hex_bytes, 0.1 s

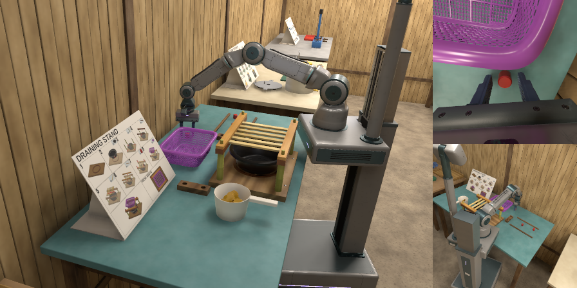R -114 750 1684, 0 100 0, -100 0 5, 44. Base. Camera 771, 2 43 90, 100 -4 0

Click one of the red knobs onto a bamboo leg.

800800800800800800999800800800
